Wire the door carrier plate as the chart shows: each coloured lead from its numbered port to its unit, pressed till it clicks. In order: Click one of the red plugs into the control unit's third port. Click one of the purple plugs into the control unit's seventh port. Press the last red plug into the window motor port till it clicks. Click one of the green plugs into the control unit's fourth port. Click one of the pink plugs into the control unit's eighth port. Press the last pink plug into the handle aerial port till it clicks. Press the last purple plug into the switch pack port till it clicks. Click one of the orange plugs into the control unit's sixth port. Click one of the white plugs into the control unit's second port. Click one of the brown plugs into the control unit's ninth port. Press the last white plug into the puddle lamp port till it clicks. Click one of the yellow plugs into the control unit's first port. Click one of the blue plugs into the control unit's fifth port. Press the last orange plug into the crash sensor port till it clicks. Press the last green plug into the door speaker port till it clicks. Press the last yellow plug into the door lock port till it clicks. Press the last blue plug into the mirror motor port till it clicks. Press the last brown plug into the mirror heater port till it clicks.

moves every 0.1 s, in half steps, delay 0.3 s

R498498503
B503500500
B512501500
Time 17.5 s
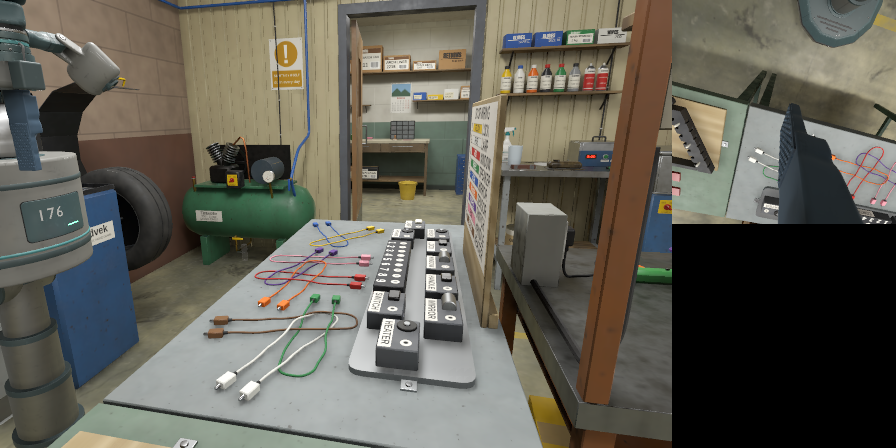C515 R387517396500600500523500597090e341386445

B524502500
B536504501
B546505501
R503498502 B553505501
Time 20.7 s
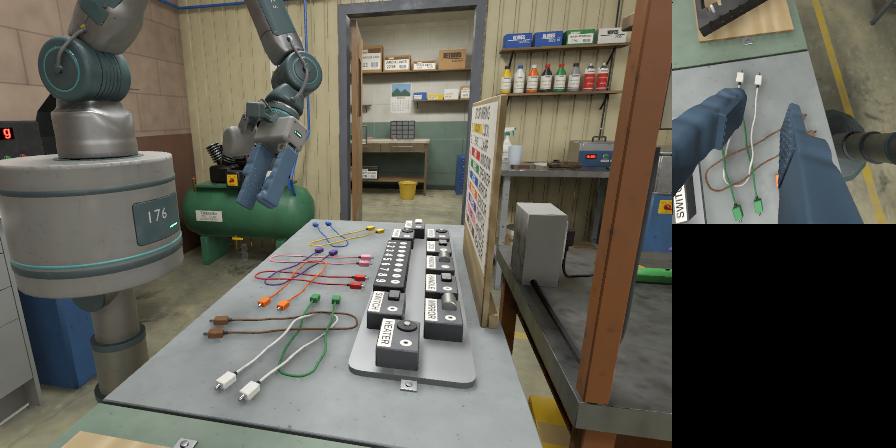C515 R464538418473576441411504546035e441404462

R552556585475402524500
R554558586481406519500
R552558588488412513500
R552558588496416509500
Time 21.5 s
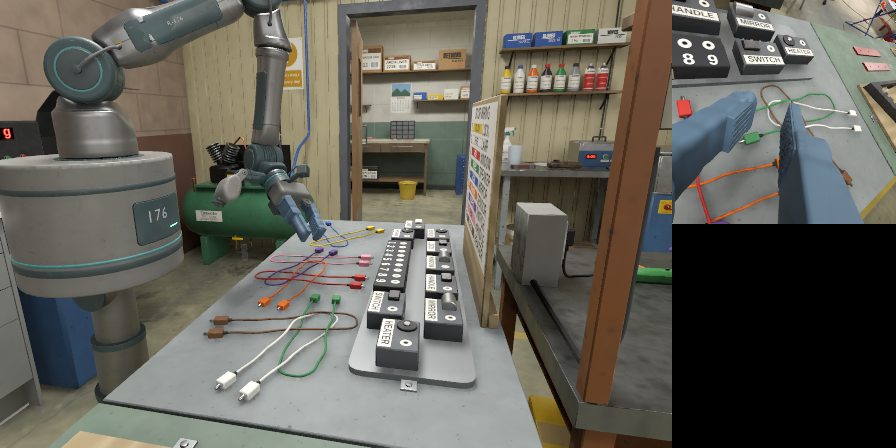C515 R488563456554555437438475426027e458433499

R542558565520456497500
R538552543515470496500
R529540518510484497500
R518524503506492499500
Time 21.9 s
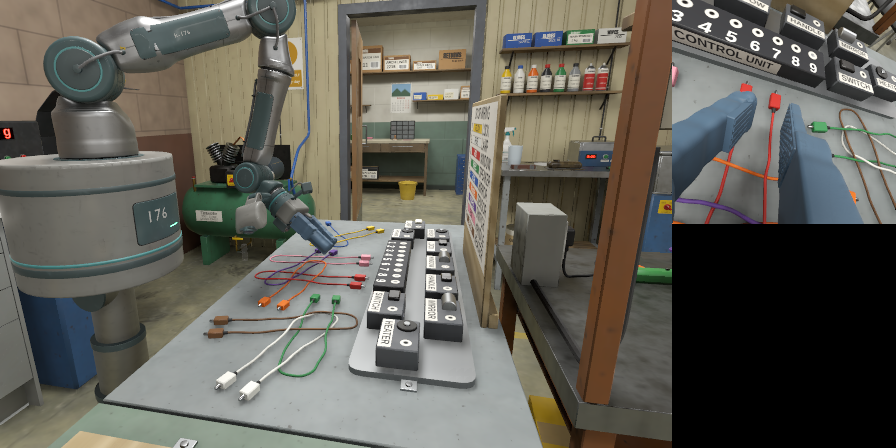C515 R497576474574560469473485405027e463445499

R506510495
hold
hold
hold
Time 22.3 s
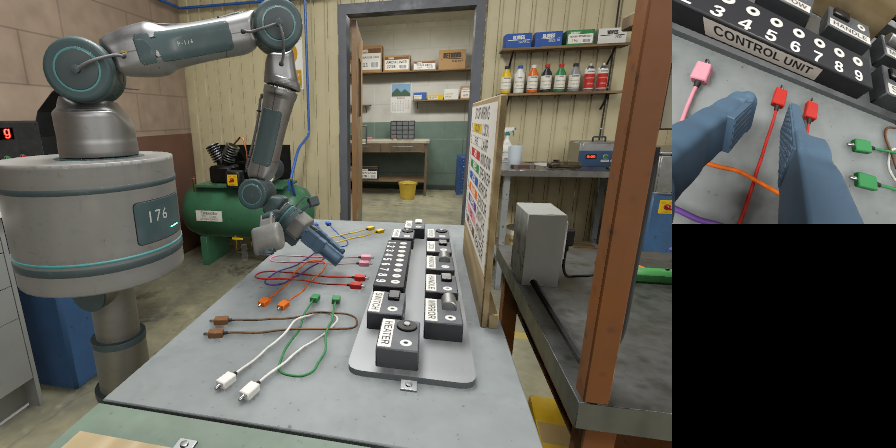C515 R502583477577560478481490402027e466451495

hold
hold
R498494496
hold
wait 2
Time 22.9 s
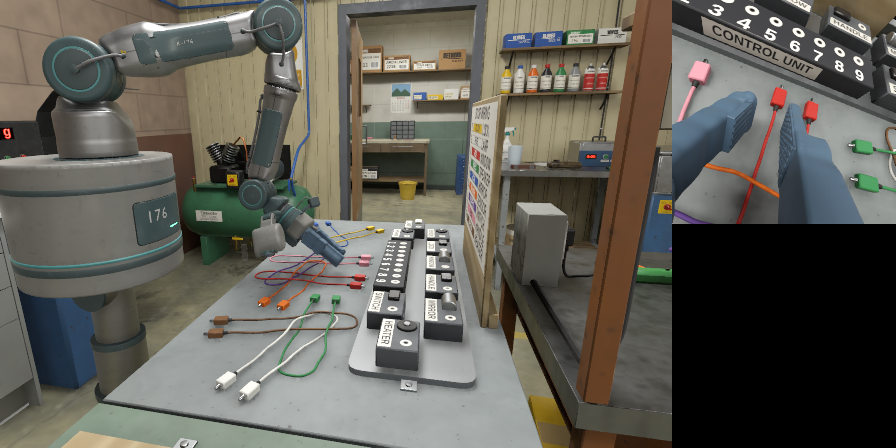C515 R502583477577560478480490402027e466451495

R515506493
R533514489
R545518486498502499500
R545520486
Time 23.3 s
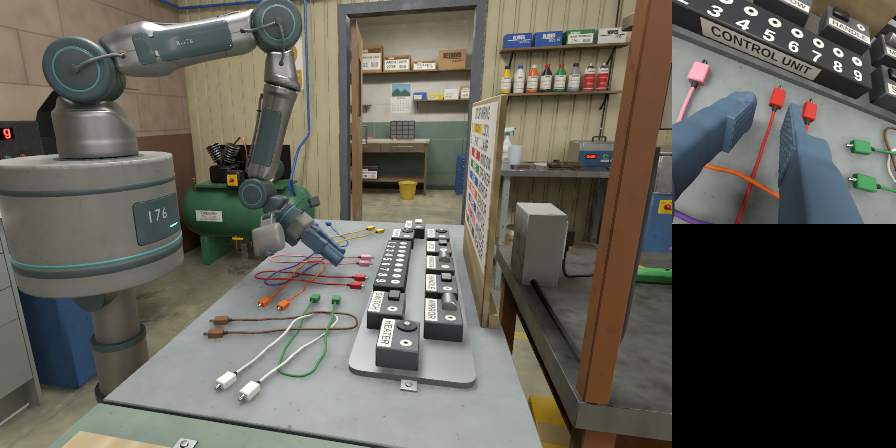C515 R503583476577560478480490402027e466451494

R531520488
R514516491
R502512494
R501506496
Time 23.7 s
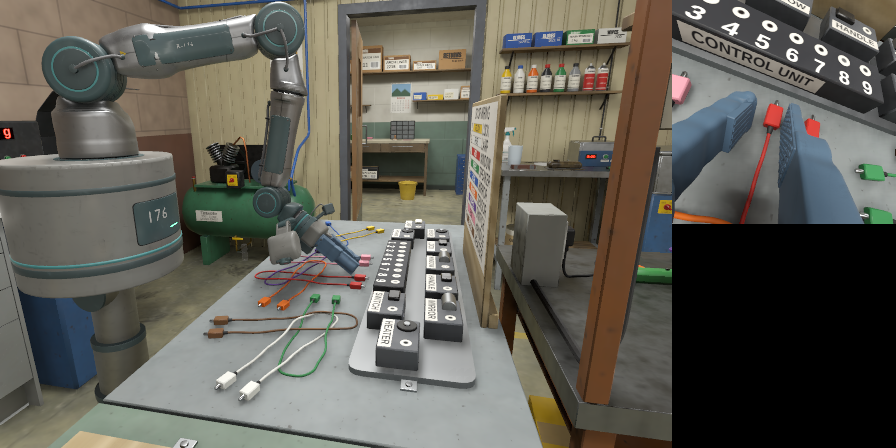C515 R512588474577559477479489403027e468455490

R502504497
R502504497
R501506496
R501506496
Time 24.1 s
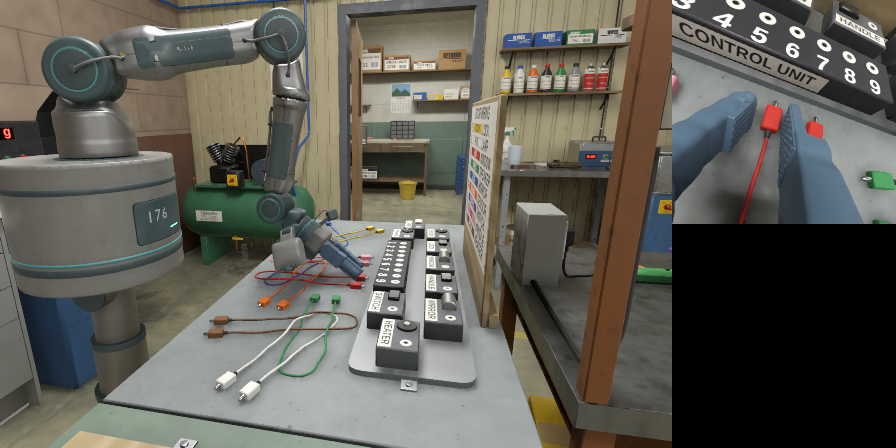C515 R513590473577559477480489403027e469458489

R501506496
R502508494
hold
hold
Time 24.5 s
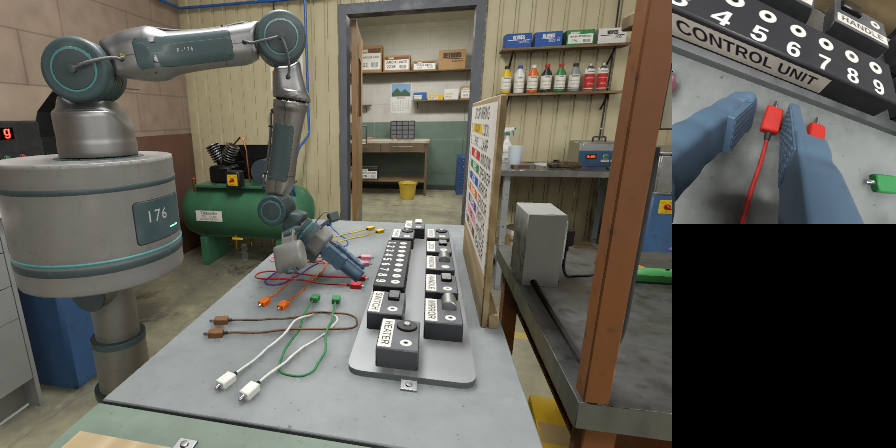C515 R514591473577559478480490403027e469459489

R499506494
hold
R498506493
R498508493499500502490
R498508493499500502490
R498508493499500502490
hold
R498508493499502502491
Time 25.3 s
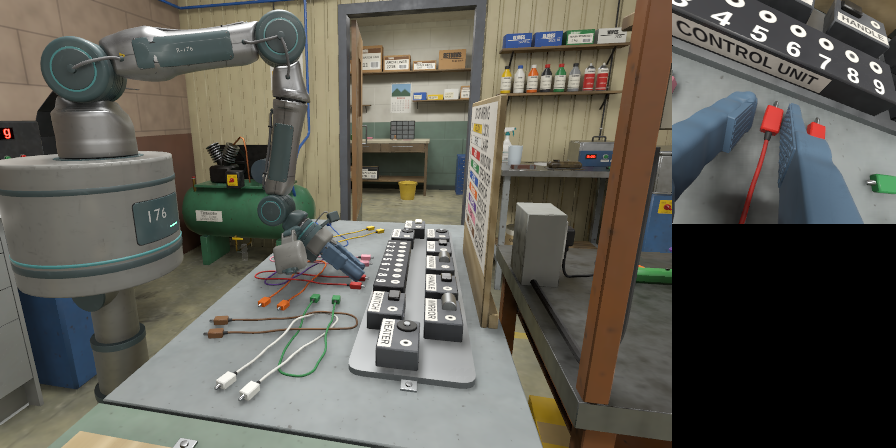C515 R514591473577559478480490403027e469459488

R498508493500502500492
R498508493500500500492
hold
hold
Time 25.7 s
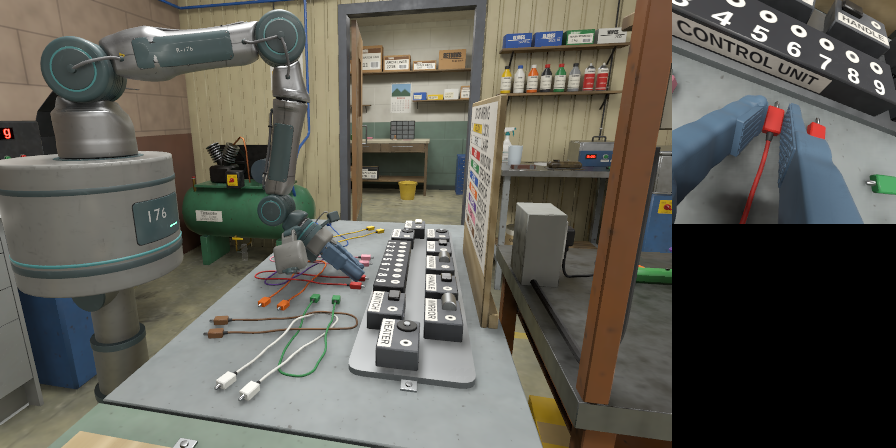C515 R514591473577559477480489403017e469459489

hold
hold
hold
hold
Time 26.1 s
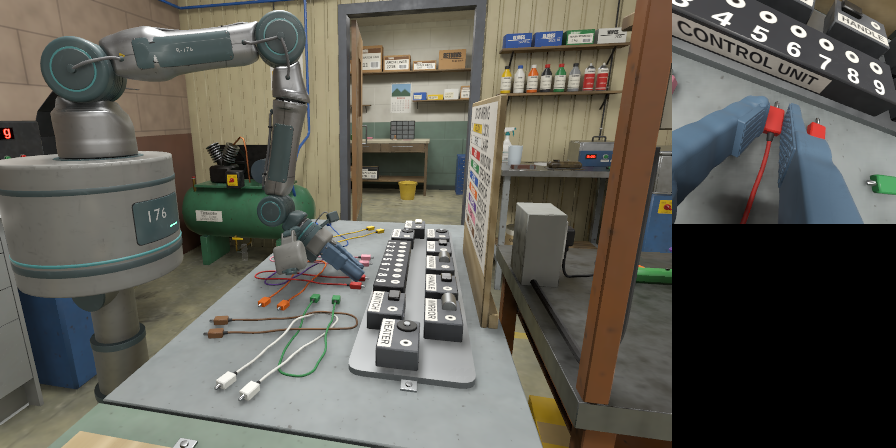C515 R514591473578559478480490403015e469459488

R495498494500502503500
R492484497502504504500
R493458502510508507500
R499438512519516511500
R510430517534528518500
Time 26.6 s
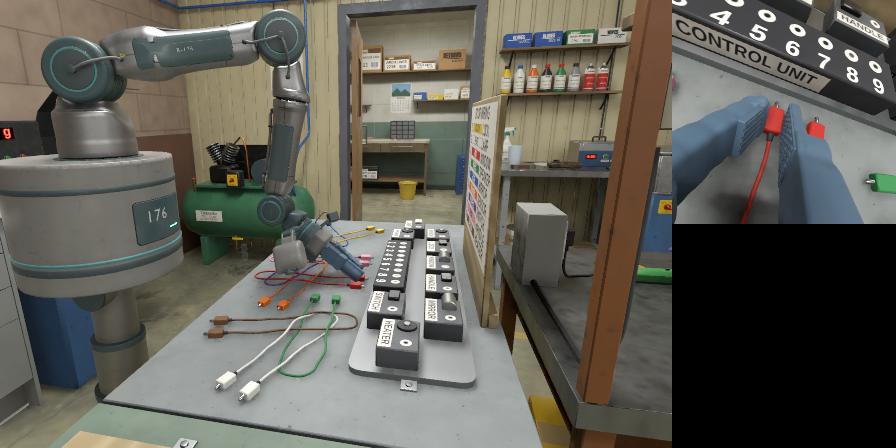C515 R513590472577560477479490403016e469457488

R522432524548540525500
R530440527559546531500
R535448530564550534500
R534458532570552543500
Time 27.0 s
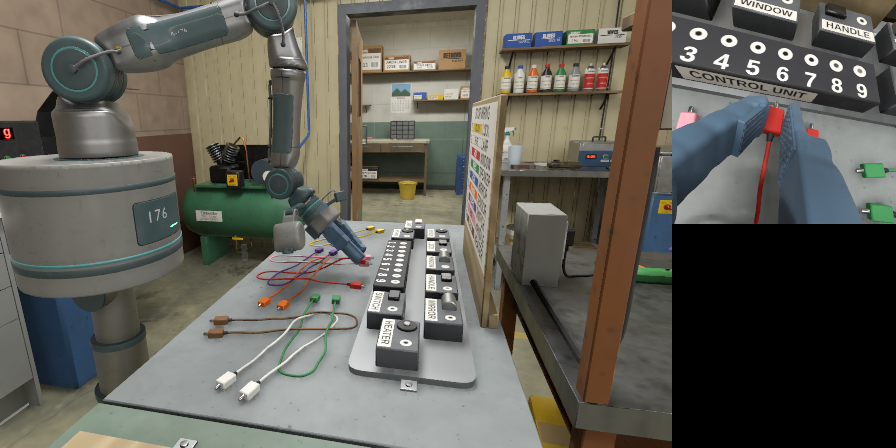C515 R515578476565573479461509408016e462436488

R533462536573552549500
R532466534569550545500
R538470533561548539500
R538480535560542544500
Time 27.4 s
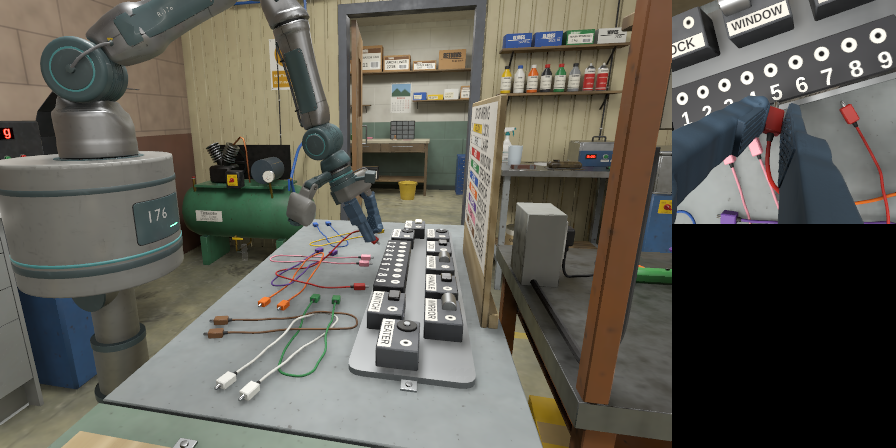C515 R522569482536593501425529441016e457424479

R536490536563538546500
R534502535560532546500
R531512532555524543500
R526526526542514533500
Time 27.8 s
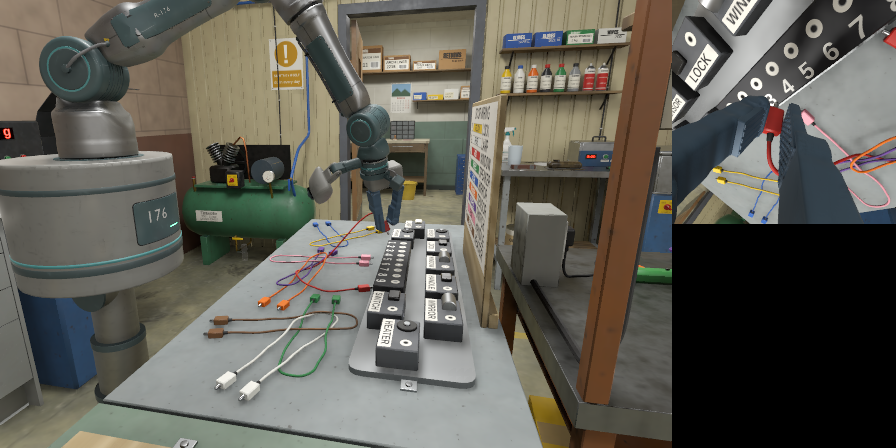C515 R530566490510594534404518480015e462432470

R520534520527508520500
R512532514514504508500
R505524506
R500512500
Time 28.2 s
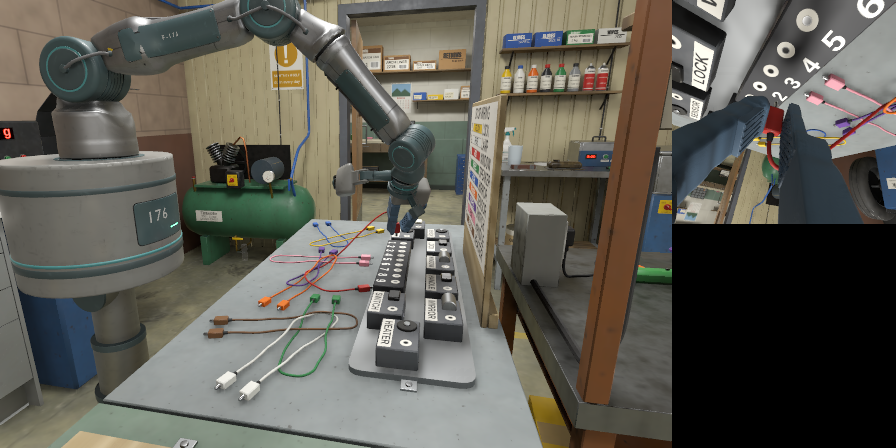C515 R536571495493580559400497493015e469456464

hold
R498498499
hold
hold
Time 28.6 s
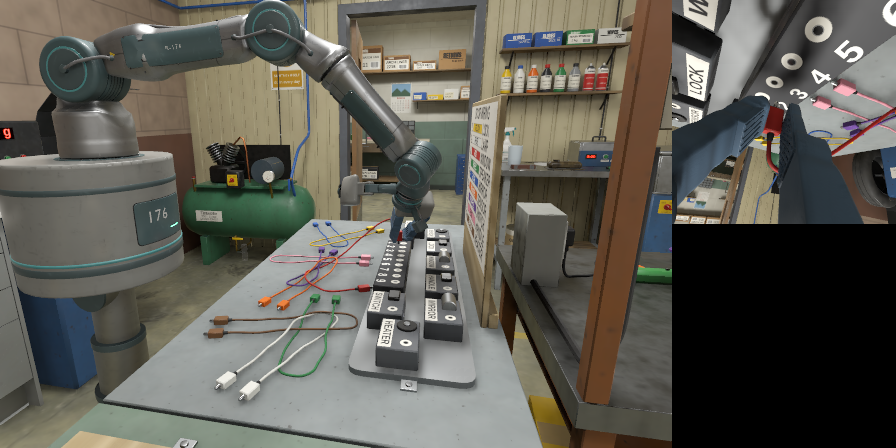C515 R537575496494579561400496494015e470460463

hold
R497496500
R496496502
hold
R497498500502500501500
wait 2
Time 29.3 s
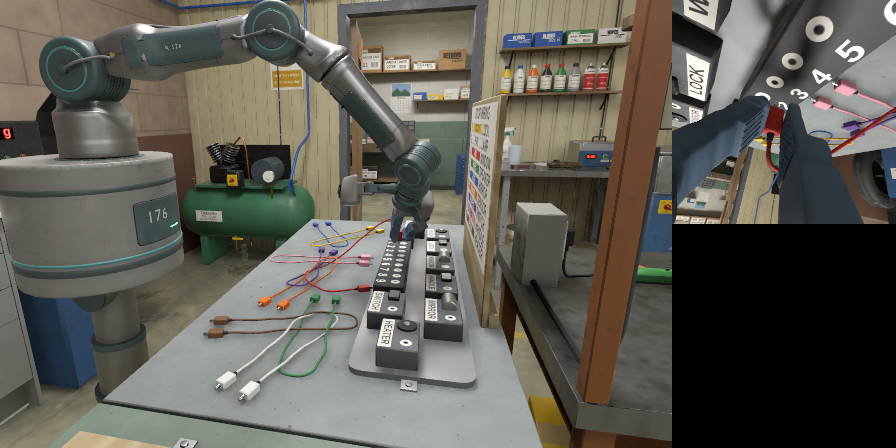C515 R537575497494579561400496494015e470460464

hold
R501502491499500502500
R507506488496500505500
R505512489
R502514494
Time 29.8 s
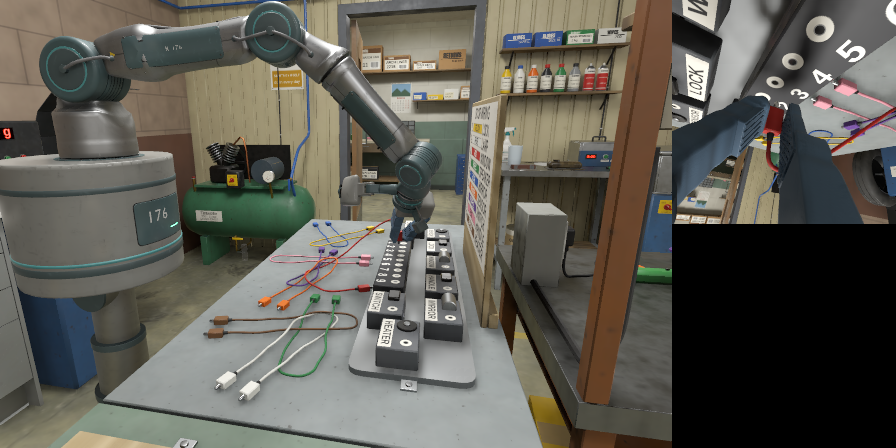C515 R537575497493578562400496494015e470462463

R498516496
R498516499
R496516502
R493520502
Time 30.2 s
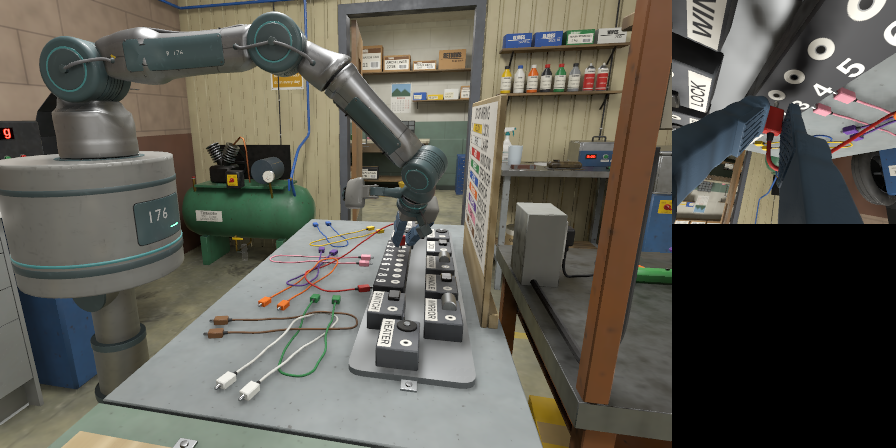C515 R539578495491579561400493494015e471467463

R492524504
R492528504
hold
R494520505499500502500
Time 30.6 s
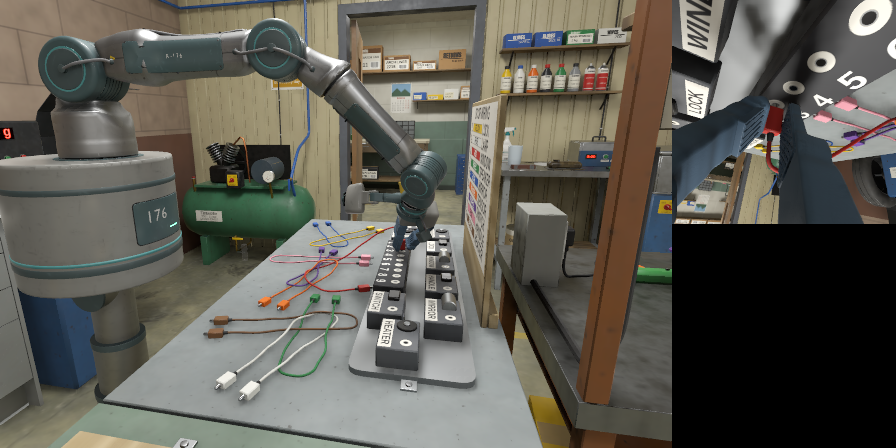C515 R539580494492579561400494495015e471470462

R495510504
R496498502
R496496502
hold
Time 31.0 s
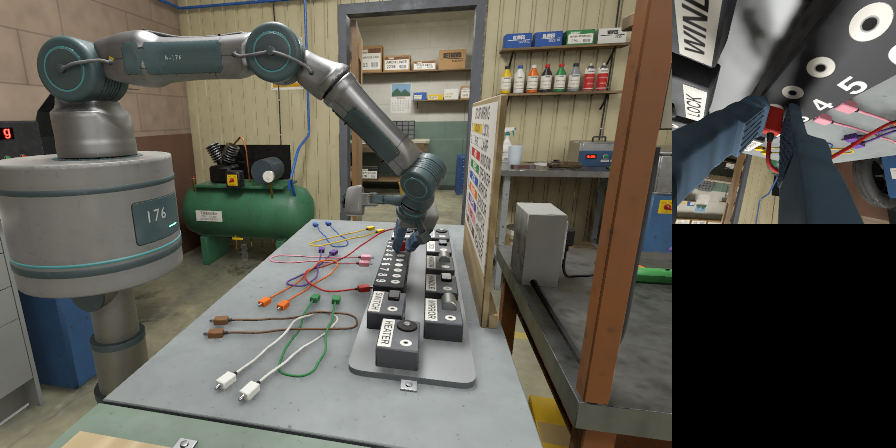C515 R539581494492579561400494495015e471470463

hold
R496496502500500500510
R497496500500500500506
hold
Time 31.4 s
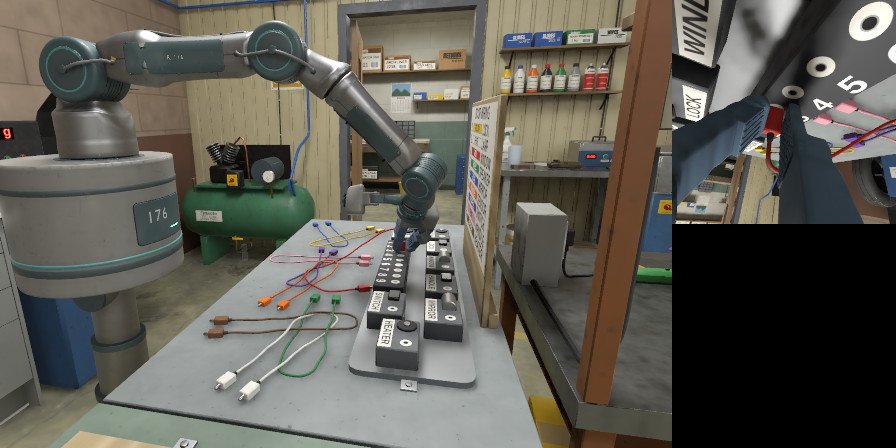C515 R539581494491579561400493495016e471469463

R497496500
R497492498
R498486493
R500474483503502500500
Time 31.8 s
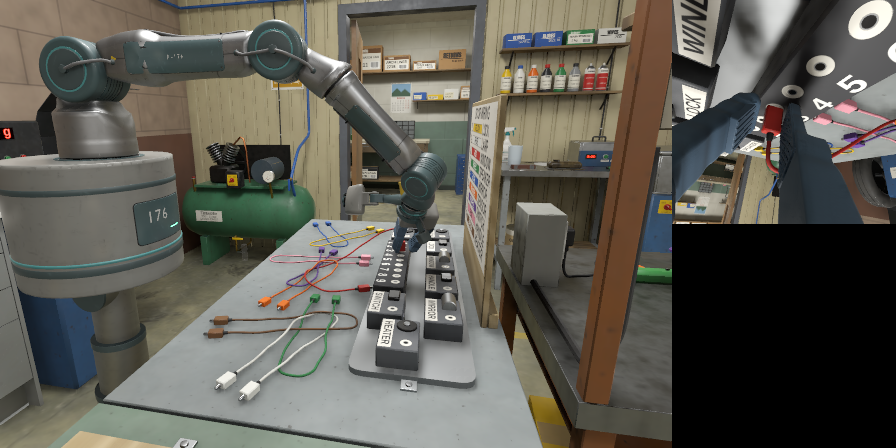C515 R539581495491579560400493495022e471469463

R500458473503504500500
R494446471507514500500
R488442479516532502500
R481448496520552503500
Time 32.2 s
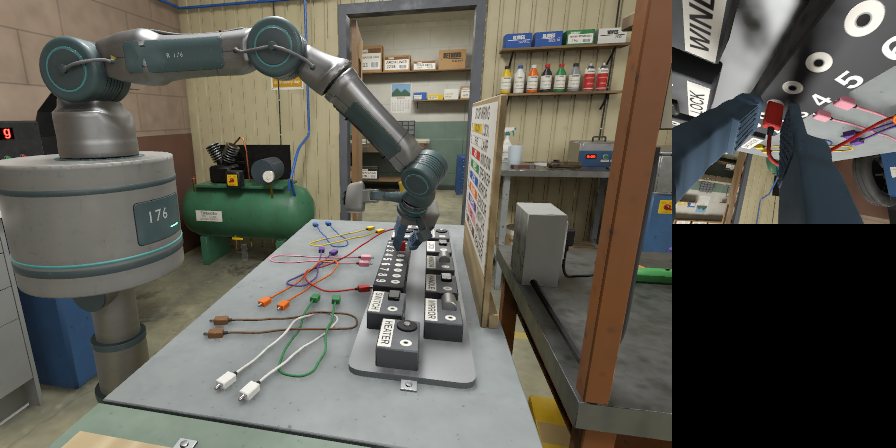C515 R539577492492579561400493496022e471465461

R475458511521570505500
R467470521512580507503
R463482520500582510500
R460490521489578515500
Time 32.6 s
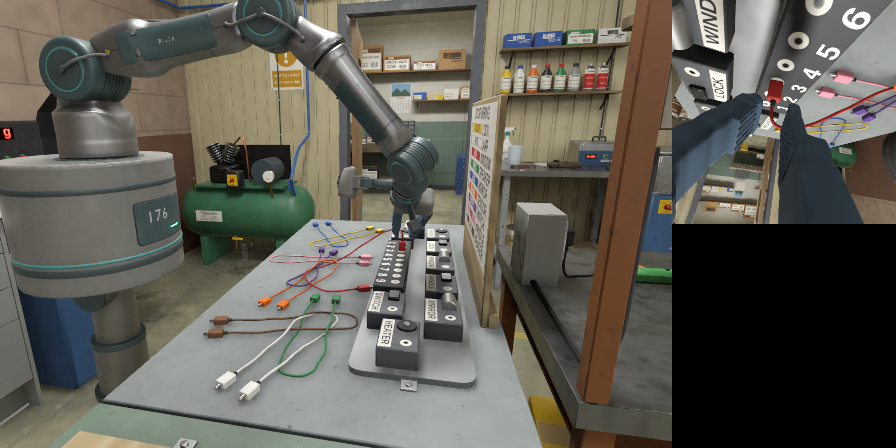C515 R537567490510571569403491523022e466447456

R457496518483572517500
R455500517477566521500
R454500516475560524500
R458500514478552524500
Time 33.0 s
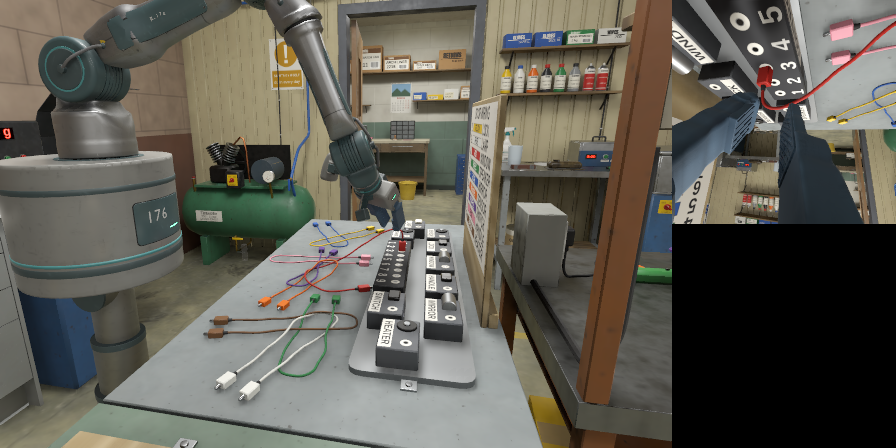C515 R529564494542574552433486573025e460428466

R465502511485542521500
R472502507490536517500
R474502506493534517500
R462506512497544528500
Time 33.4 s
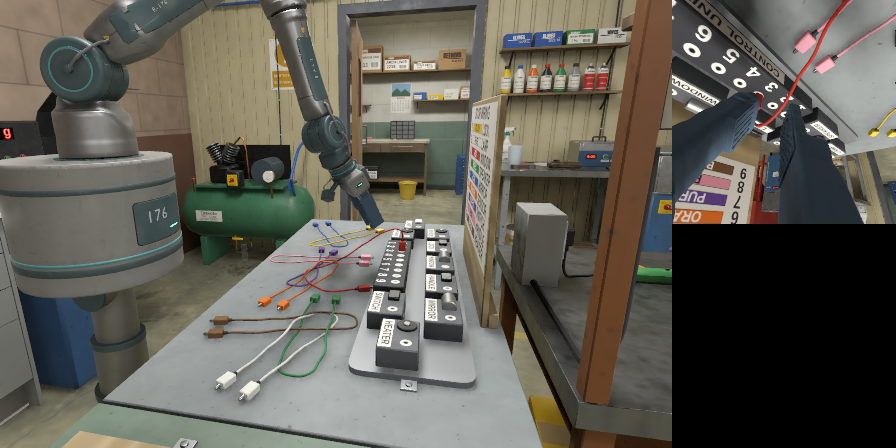C515 R520564497544588521471492595025e455420482

R451510516501552536500
R456508520507548535500
R463508520513540529500
R469506519518534526500
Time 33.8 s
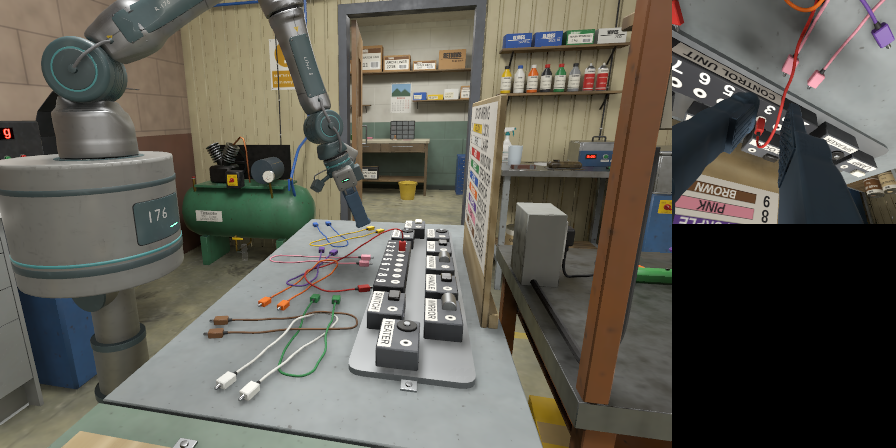C515 R514566499531595506502493600025e453419489

R466508520523538526500
R458510524533552536500
R450512531546564546500
R450516535559572551500
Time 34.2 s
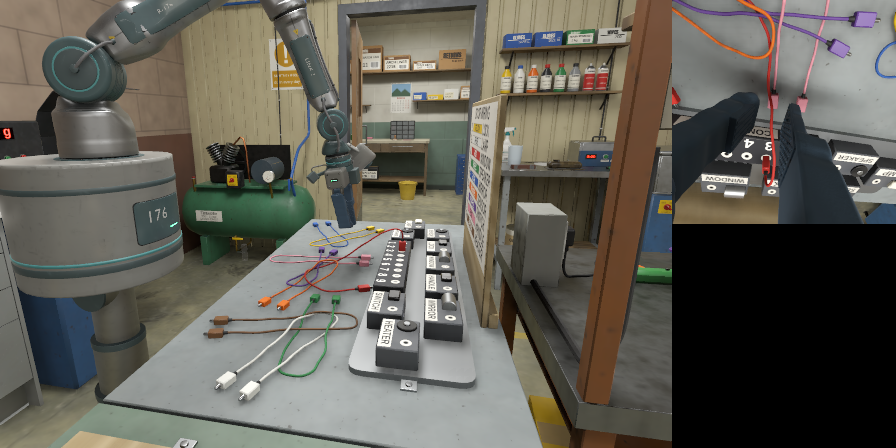C515 R506568503512599509533487593025e454421489

R451520536566578548500
R457522535569580545500
R462526535565576537500
R472532532552562528500
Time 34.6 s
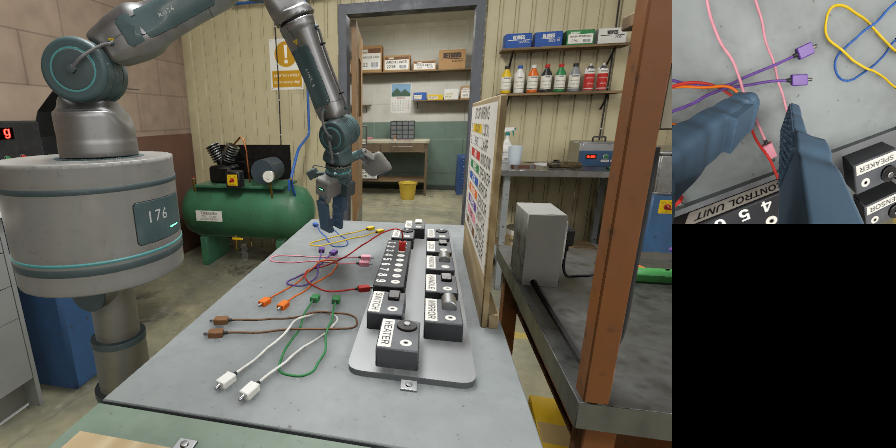C515 R496572511492590542577479560025e461430478

R481534526536544519500
R487530521520524510500
R493522512
R496510505502502501500
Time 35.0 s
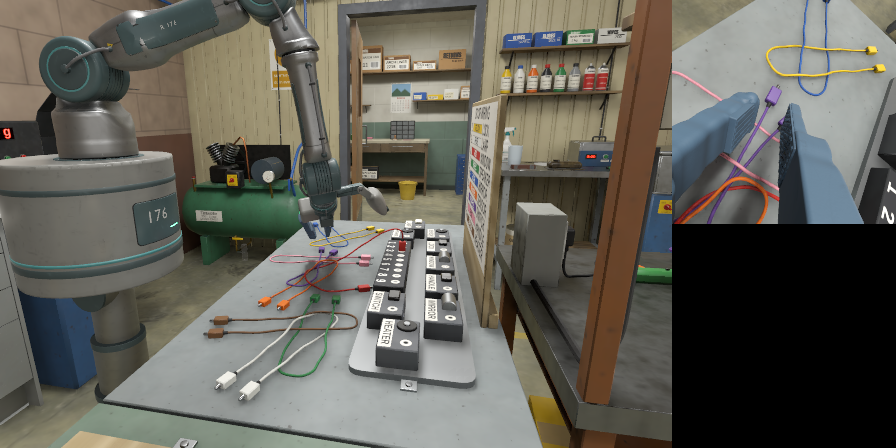C515 R490578518503564577599487507025e467446469

hold
hold
hold
R498506513
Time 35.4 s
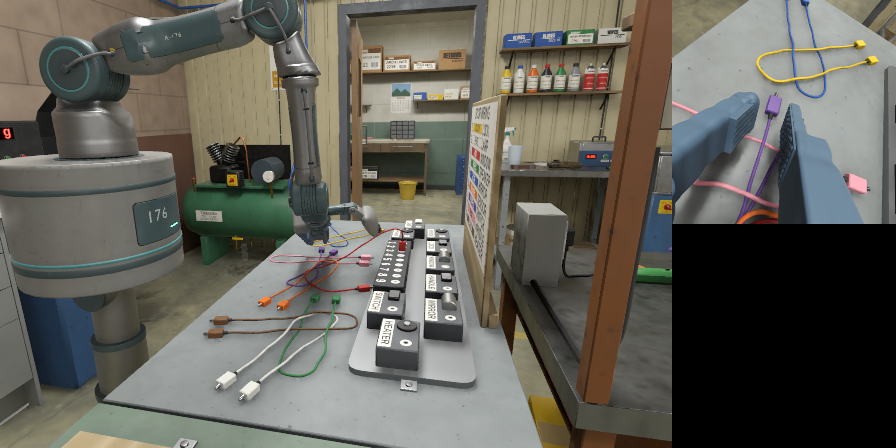C515 R490582520507560580599490499025e468450469

R498516526
R497522535
R497520535498500499500
R500520524
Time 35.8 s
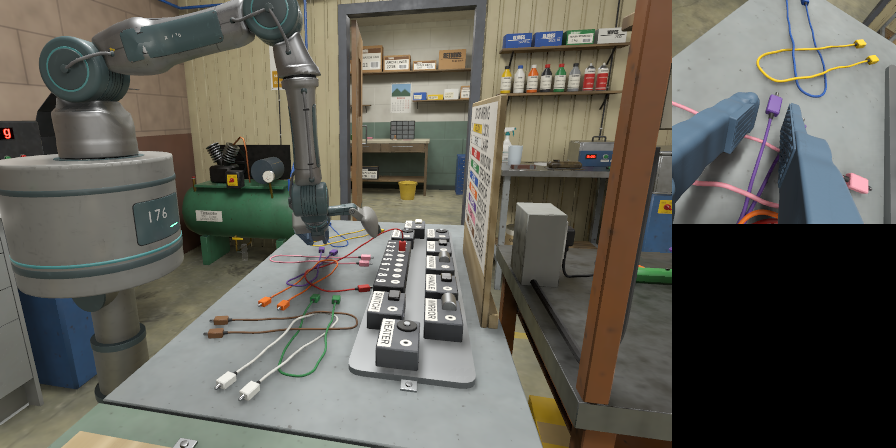C515 R489583522507560580599490499025e469452472

R501516516
R501512506
R500508503
R499510504
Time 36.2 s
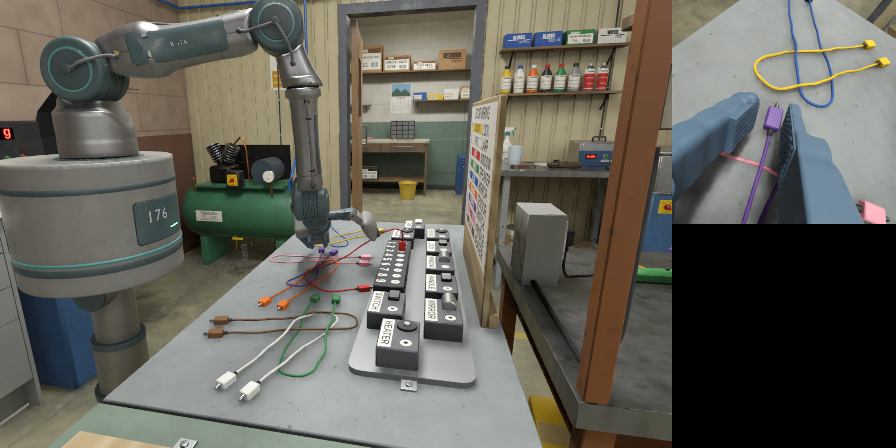C515 R490588528507560579599490499025e470456477

R498512506
R494514508
R498508506
R499504502
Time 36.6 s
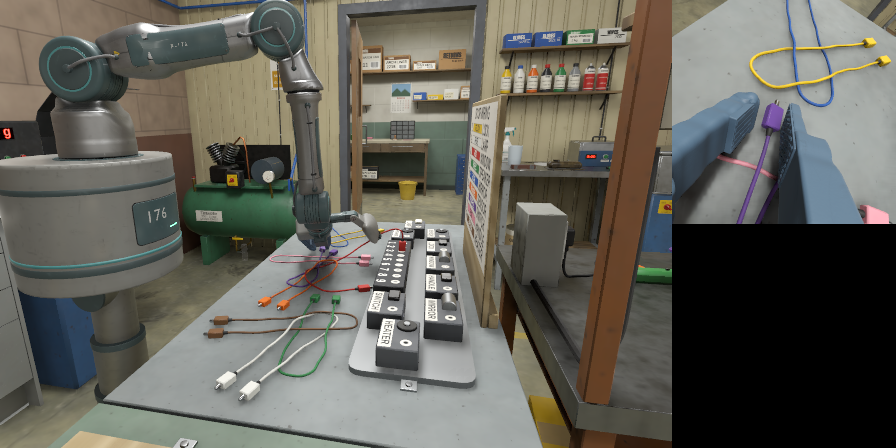C515 R491589529507560580599489499025e470458477

R500504500
hold
hold
hold
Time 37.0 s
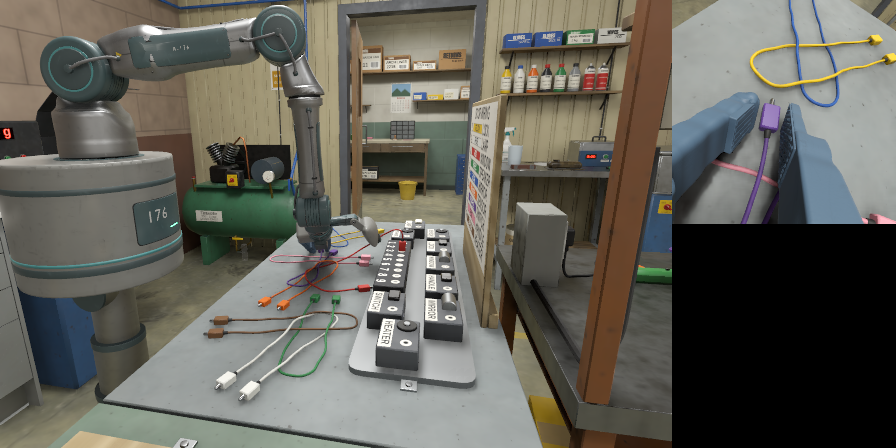C515 R491591530507560580599489499025e470459478

R499504502500500500475
hold
hold
R499504502498500499500
hold
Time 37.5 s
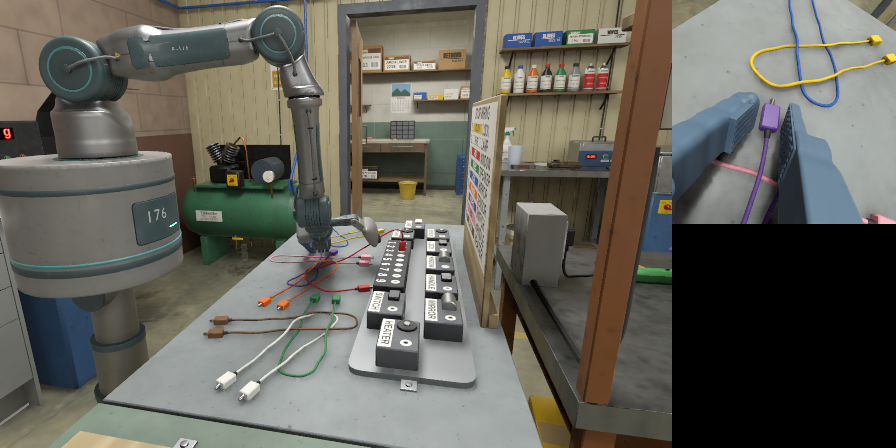C515 R491591530507560580599490499023e470460478

hold
hold
hold
R501492498
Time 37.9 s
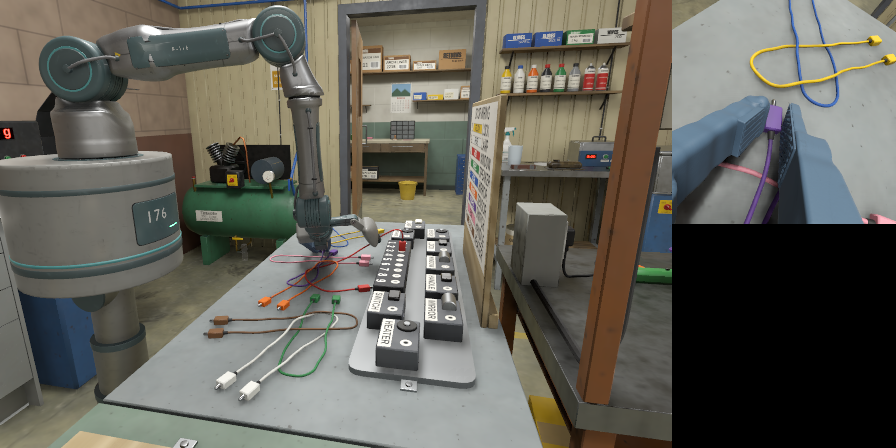C515 R491591530507560580599489499015e470460478

R502478494496500499500
R513454479485502494500
R524434460472502487500
R542426436454504479500
R558428416436504473500
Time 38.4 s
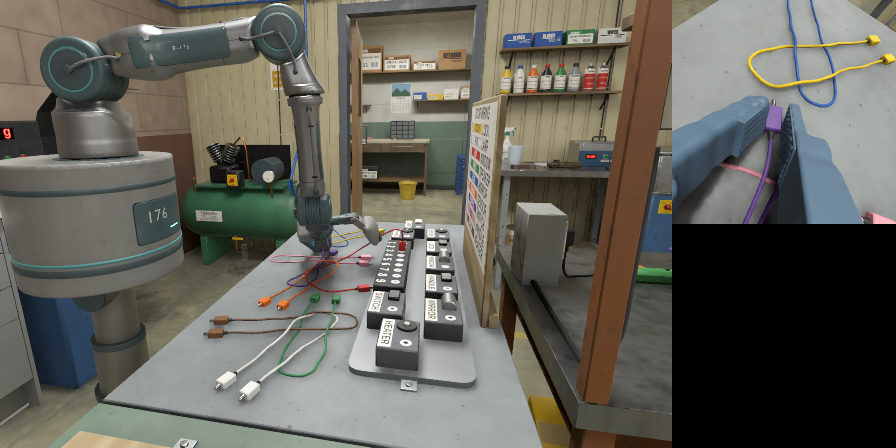C515 R492589530508562578599489499015e469453478

R573434400423504473500
R583440390414506475500
R584448385413510481500
R580456383413514486500
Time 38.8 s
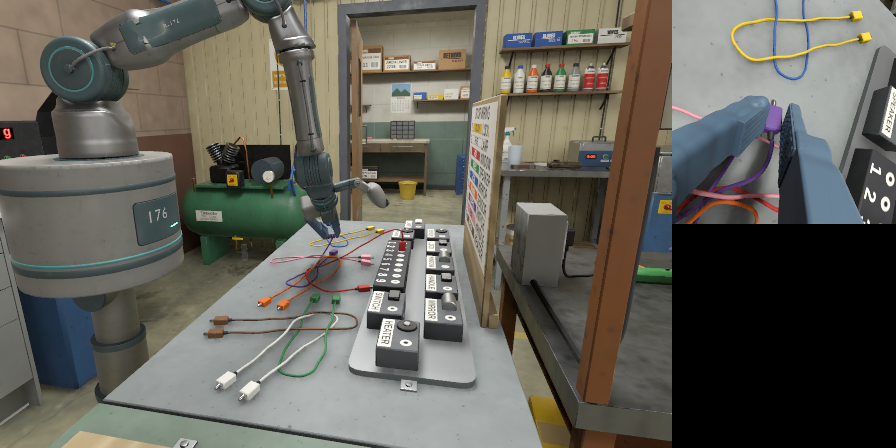C515 R502574515522583551596473503015e459427481

R579466382418518494500
R573478383420522504500
R567494391429526510500
R561510403439528510500
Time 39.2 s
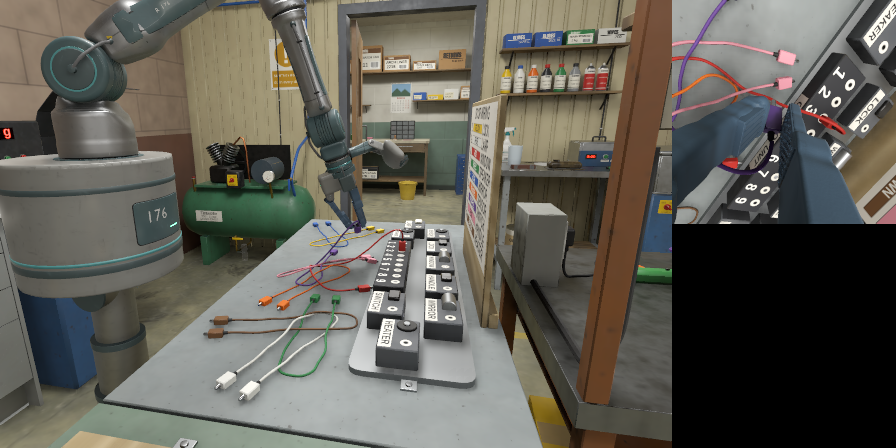C515 R519565492534594495593467515015e454421488

R547524425455524507500
R533534445472516504500
R518532466486508499500
R507524483
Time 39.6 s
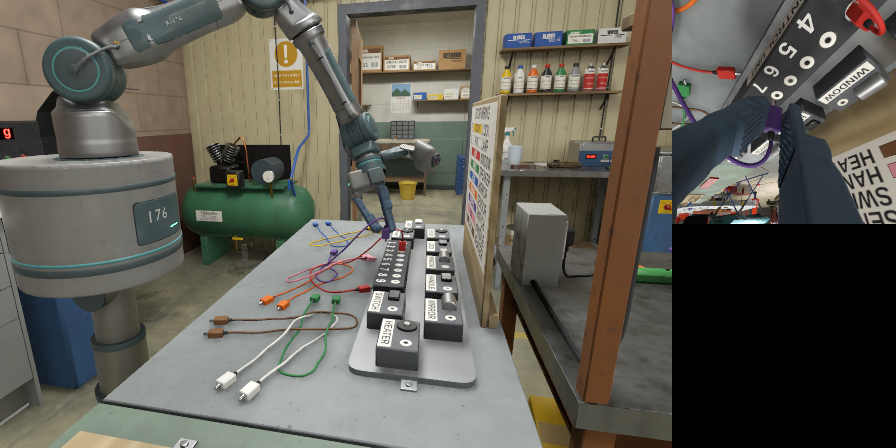C515 R533566470521583448598482510015e463440492

R502512494498500499500
hold
hold
hold
